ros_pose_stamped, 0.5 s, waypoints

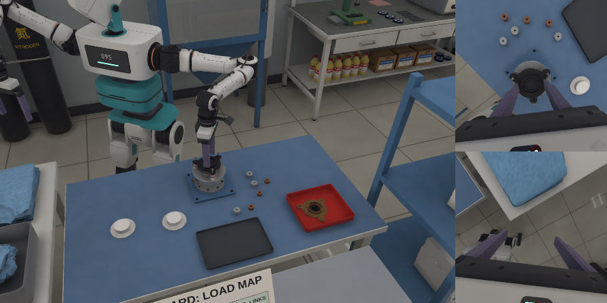R 395 -321 226, 0 0 -100, 0 -100 0, 128. L 284 497 147, 0 0 -100, 99 16 0, 67. Base. Camera 1271 948 1068, -72 -27 -63, -35 94 0
right_pose: {position: {x: 0.3950, y: -0.3212, z: 0.2264}, orientation: {x: -1.000, y: 0.000, z: 0.000, w: 0.000}}
right_gripper: {position: 0.1280}
left_pose: {position: {x: 0.2838, y: 0.4971, z: 0.1474}, orientation: {x: 0.649, y: 0.761, z: 0.001, w: 0.001}}
left_gripper: {position: 0.0673}
base: {forward: 0.0000, left: 0.0000, turn_left: 0.000}

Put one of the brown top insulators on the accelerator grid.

right_pose: {position: {x: 0.3949, y: -0.3213, z: 0.2264}, orientation: {x: -1.000, y: 0.000, z: 0.000, w: 0.000}}
left_pose: {position: {x: 0.2391, y: 0.5956, z: 0.1706}, orientation: {x: 0.646, y: 0.763, z: -0.001, w: -0.001}}
